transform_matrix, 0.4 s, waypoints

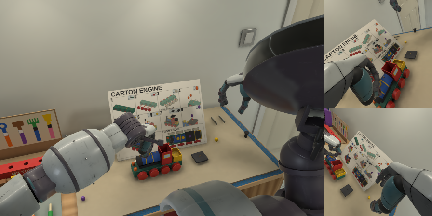R 653 -238 253, -3 6 -100, 91 41 -1, 60, tips 21 18 153, 34 98 155, 9 98 155. L 643 126 113, 6 -5 -100, -86 50 -8, 0, tips 24 -50 132, 30 -63 134, 9 -55 80. Base. Camera -66 326 822, 78 -28 -56, -33 -94 2
right matrix: -0.405 0.914 -0.034 0.653 0.912 0.406 0.057 -0.238 0.065 -0.008 -0.998 0.253; gripper: 0.060; thumb: 0.021 0.018 0.153; index: 0.034 0.098 0.155; middle: 0.009 0.098 0.155
left matrix: -0.504 -0.861 0.061 0.643 -0.863 0.502 -0.046 0.126 0.009 -0.076 -0.997 0.113; gripper: 0.000; thumb: 0.024 -0.050 0.132; index: 0.030 -0.063 0.134; middle: 0.009 -0.055 0.080
base: 0.000 0.000 0.000

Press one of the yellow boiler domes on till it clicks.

right matrix: -0.391 0.920 -0.032 0.653 0.918 0.392 0.051 -0.237 0.060 -0.010 -0.998 0.254
left matrix: -0.509 -0.858 0.065 0.643 -0.861 0.508 -0.033 0.126 -0.005 -0.073 -0.997 0.119; thumb: 0.026 -0.063 0.125; index: 0.031 -0.051 0.127; middle: 0.009 -0.055 0.079
